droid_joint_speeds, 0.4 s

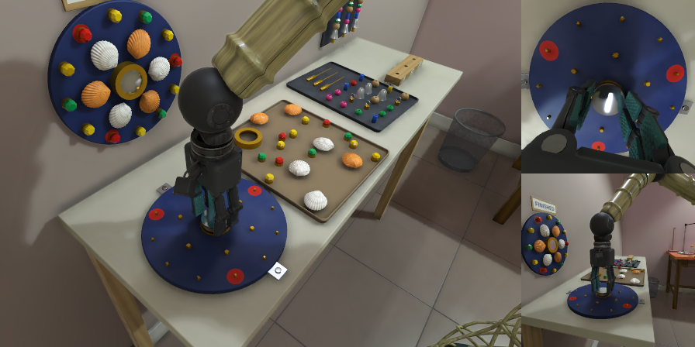R joints 119 -1 32 82 -37 -47 -20, 820 61 44, 0 1 -100, 91 -42 -1, 49. Torso joints 626. Base. Camera 630 418 523, 21 -70 -69, -93 -35 6

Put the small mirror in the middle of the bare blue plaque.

[0.00, 0.00, 0.00, 0.00, 0.00, 0.00, 0.00, 0.59, 0.000, 0.000, 0.000, 0.000]
